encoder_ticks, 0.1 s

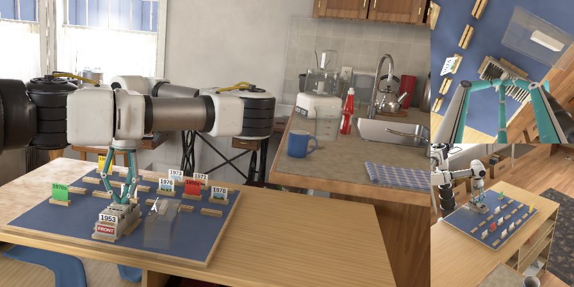R joints 92 106 -92 122 -90 88 60, 288 -450 78, 0 2 -100, -72 70 2, 0, tips 0 -8 198, 4 3 199, -5 3 199. Torso joints 372. Base. Camera -772 -22 561, 80 -54 -27, -54 -84 8
3090,3250,1006,3434,1024,3053,2734,0,0,-8,198,4,3,199,-5,3,199,372,0,0,2048

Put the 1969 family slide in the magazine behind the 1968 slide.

3089,3250,1005,3433,1024,3052,2734,6,0,3,194,-10,-6,192,9,-5,192,372,0,0,2048
